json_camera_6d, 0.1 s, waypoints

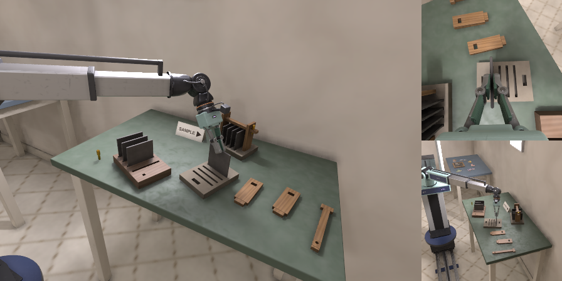R 31 28 791, 32 94 7, -72 29 -63, 5. Base. Camera 1370, 9 -86 -50
{"arm": {"position": [0.031, 0.028, 0.791], "rotation": [0.615, -0.158, -0.773, -0.719, 0.291, -0.631], "gripper": 0.005}, "base": [0.000, 0.000, 0.000]}

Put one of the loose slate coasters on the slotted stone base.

{"arm": {"position": [0.030, 0.035, 0.795], "rotation": [0.610, -0.161, -0.776, -0.719, 0.298, -0.628], "gripper": 0.000}, "base": [0.000, 0.000, 0.000]}
